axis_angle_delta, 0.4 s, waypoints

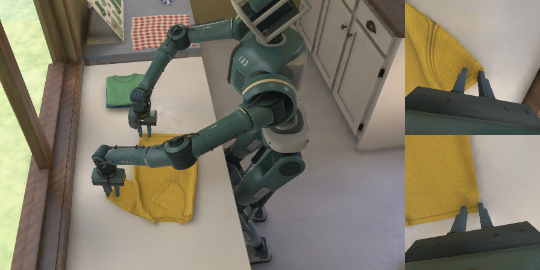R 498 -24 774, 0 -1 -100, 100 -4 0, 26. L 590 280 775, 1 0 -100, 100 -4 1, 25. Base. Camera 255 1209 2053, 0 -69 -72, -100 0 0

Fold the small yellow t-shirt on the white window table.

right position: -0.3 0.0 -0.3; rotation: 0.76 -0.50 -0.41 0.1; gripper: 1.7
left position: -0.3 0.1 -0.2; gripper: 2.1
base: 0.0 0.0 0.0
